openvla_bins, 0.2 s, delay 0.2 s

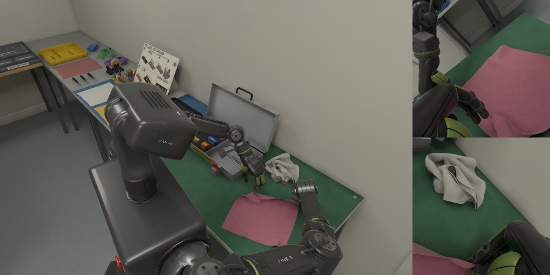R 374 267 1121, -2 77 63, 51 -54 67, 0, tips 18 44 124, 27 50 126, 6 45 125, -10 43 56, -22 42 51. L 186 190 1132, 2 78 63, -71 -43 56, 35, tips 15 -22 124, 24 -72 125, 6 -72 125, -10 -40 66, -21 -39 59. Base. Camera 937, -2 -79 -62

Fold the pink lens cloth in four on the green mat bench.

128 128 128 128 128 128 0 128 128 128 128 128 128 128 128 128 128 128 128 128 128 128 126 128 127 128 107 113 92 128 128 128 128 128 128 128 128 128 128 128 128 128 128 128 128 128 128
